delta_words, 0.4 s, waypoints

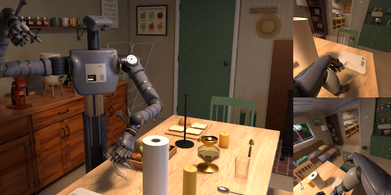R -496 56 1252, 76 64 -12, -10 -6 -99, 96, tips 15 -12 123, 21 106 124, 4 106 125, -13 107 122, -28 104 102. L -161 602 1241, -62 77 -15, -22 1 98, 46, tips 16 -12 124, 21 -73 125, 4 -73 125, -13 -77 121, -27 -78 109. Camera 746, 0 24 97, 100 0 0

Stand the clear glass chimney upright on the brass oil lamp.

R right 0 L right 25 up 21 away 6 tipnear 5 tipleft 23 close 14t501476496i500513497m500507498r500502500l500501500
